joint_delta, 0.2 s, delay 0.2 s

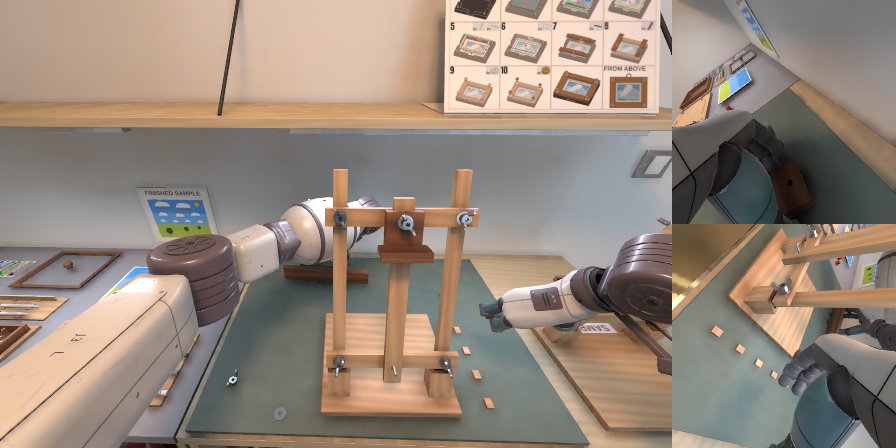R joints 46 79 -22 132 66 -64 -38, 587 -382 1002, 45 -43 -78, 33 89 -31, 78, tips 21 9 153, 34 107 155, 9 107 154. L joints 103 5 -88 52 52 -108 130, 888 28 881, 0 0 -100, -10 -100 0, 78, tips 21 -9 153, 34 -107 155, 9 -107 154. Torso joints 460. Base. Head 0 30. Camera 217 0 1443, 87 0 -50, 0 -100 0

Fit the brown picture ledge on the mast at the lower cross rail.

R500499500500500500500500t500500500i500500500m500500500 L498499500497498503501493t500495500i500505500m500505500 B500500500
